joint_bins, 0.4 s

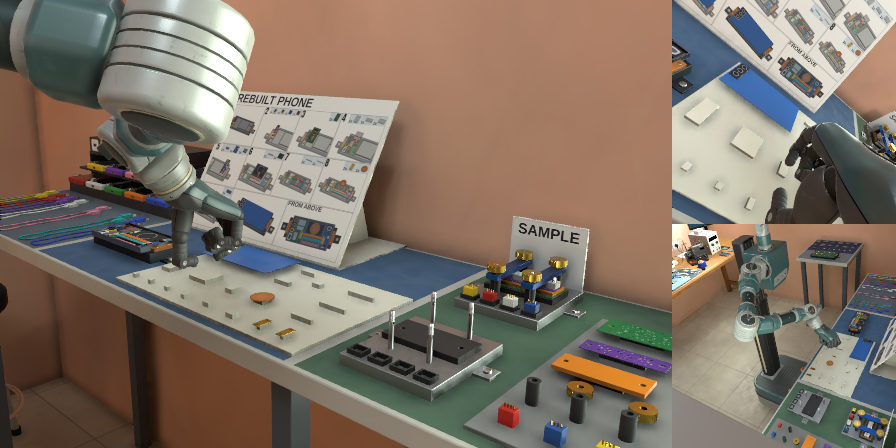R joints 72 61 -98 126 30 -66 81, 470 -157 47, 0 0 -100, 100 1 0, 16, tips 17 25 106, 17 69 108, 6 44 74, -10 40 66, -21 39 59. Torso joints 685. Base. Camera -48 -876 332, 72 65 -25, 68 -74 1

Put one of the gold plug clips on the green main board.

121 187 128 123 137 181 87 43 128 128 128 128 128 128 128 128 128 128 128 128 128 128 128 128 128 128 128
